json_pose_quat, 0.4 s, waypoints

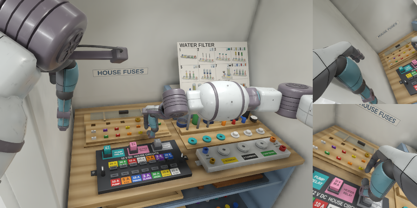R 768 50 78, 6 14 -99, 98 -19 3, 8, tips 24 38 133, 26 79 135, 9 55 92. L 575 359 410, 25 9 -96, -97 9 -24, 119, tips 22 14 152, 30 -130 154, 6 -130 154. Base. Camera 132 362 650, 75 -41 -52, -44 -90 7
{"right": {"position": [0.768, 0.050, 0.078], "rotation": [0.035, -0.768, -0.636, -0.069], "gripper": 0.008, "thumb": [0.024, 0.038, 0.133], "index": [0.026, 0.079, 0.135], "middle": [0.009, 0.055, 0.092]}, "left": {"position": [0.575, 0.359, 0.410], "rotation": [0.123, -0.672, 0.729, -0.051], "gripper": 0.119, "thumb": [0.022, 0.014, 0.152], "index": [0.030, -0.130, 0.154], "middle": [0.006, -0.130, 0.154]}, "base": [0.000, 0.000, 0.000]}

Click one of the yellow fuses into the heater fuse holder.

{"right": {"position": [0.828, 0.054, 0.051], "rotation": [0.029, -0.765, -0.639, -0.075]}, "left": {"position": [0.575, 0.360, 0.410]}}
